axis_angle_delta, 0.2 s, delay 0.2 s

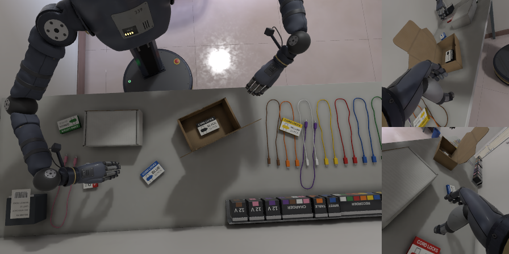R 512 -349 903, 2 1 -100, 25 97 1, 83, tips 15 -2 124, 20 95 127, 4 96 125, -13 97 122, -27 93 108. L 449 356 938, 3 -9 -100, -36 93 -9, 47, tips 15 -16 124, 21 -77 125, 4 -77 125, -13 -78 122, -27 -80 109. Base. Camera 614 -19 1778, -12 7 -99, 41 91 1

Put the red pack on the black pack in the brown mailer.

right position: -0.1 -10.0 -0.6; rotation: -0.10 0.06 -0.99 2.9; gripper: 7.0; thumb: 0.0 1.3 0.1; index: 0.0 0.2 0.0; middle: 0.0 -0.3 0.0; ring: 0.0 0.0 0.0; little: -0.1 0.3 -0.2
left position: 0.0 0.0 0.0; gripper: 4.7; thumb: 0.0 0.0 0.0; index: 0.0 0.0 0.0; middle: 0.0 0.0 0.0; ring: 0.0 0.0 0.0; little: 0.0 0.0 0.0
base: 0.0 0.0 0.0
